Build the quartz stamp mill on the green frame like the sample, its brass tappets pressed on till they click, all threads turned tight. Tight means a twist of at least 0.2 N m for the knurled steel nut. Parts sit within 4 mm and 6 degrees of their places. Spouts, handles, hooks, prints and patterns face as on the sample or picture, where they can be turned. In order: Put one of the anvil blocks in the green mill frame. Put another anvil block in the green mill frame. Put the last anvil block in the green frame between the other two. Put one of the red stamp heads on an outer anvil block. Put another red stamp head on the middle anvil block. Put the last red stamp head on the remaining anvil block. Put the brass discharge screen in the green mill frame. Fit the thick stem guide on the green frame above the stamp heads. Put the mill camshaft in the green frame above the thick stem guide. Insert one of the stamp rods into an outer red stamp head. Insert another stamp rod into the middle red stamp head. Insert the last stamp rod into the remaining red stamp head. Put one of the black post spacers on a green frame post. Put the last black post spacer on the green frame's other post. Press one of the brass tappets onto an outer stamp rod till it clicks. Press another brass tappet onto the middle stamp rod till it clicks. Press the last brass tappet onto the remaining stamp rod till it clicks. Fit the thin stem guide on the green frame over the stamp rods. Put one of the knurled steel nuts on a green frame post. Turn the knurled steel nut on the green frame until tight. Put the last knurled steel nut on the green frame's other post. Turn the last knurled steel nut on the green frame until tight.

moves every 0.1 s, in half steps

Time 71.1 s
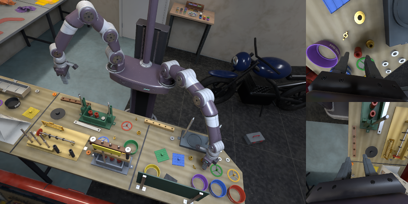C550 R388719464502600501502501400035e430612485 L620768354511599491571499571048e589668407

L500500502
hold
hold
R497502504 L498500502
R495502503 L496500501
L496500501
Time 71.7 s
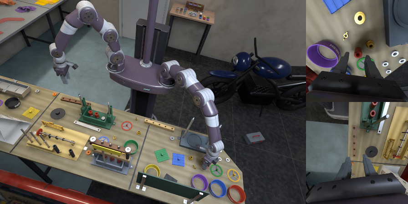C550 R387719464502600501502501400035e430612485 L620768354511599491571499571048e589667407

hold
hold
L508512501
L512524502500498502500
L508532501
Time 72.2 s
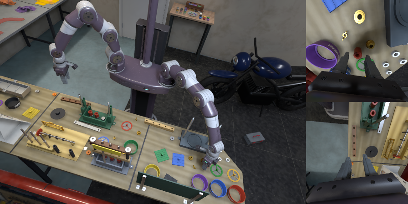C550 R387719464502600501502501400035e430612485 L621770354510599491570499571048e590670407

L504536503
L500528502
L500516502
L500508502
hold
